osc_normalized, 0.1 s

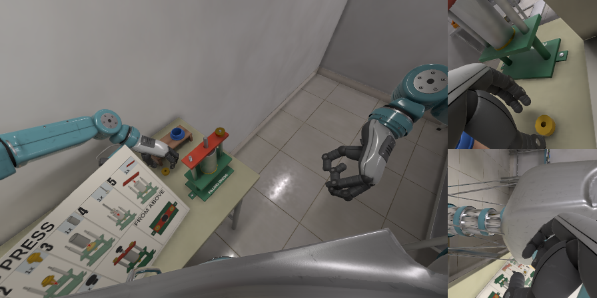R 255 -250 253, 19 63 -75, -94 34 5, 13, tips 17 27 106, 17 67 108, 6 43 74. L 475 132 49, -1 0 -100, 8 100 0, 44, tips 15 -17 125, 24 -76 125, 7 -76 126. Base. Camera 111 -13 623, 56 -10 -82, -18 -98 0

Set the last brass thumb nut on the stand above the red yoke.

[0.000, 0.000, 0.000, 0.000, 0.000, 0.000, 0.72, 0.000, 0.000, 0.000, 0.000, 0.000, 0.000, 0.000, 0.000, 0.000, -0.007, 0.001, -0.029, 0.000, 0.000, 0.000, 0.08, 0.000, 0.000, 0.000, 0.000, 0.000, 0.000, 0.000, 0.000, 0.000, 0.000, 0.000, 0.000]
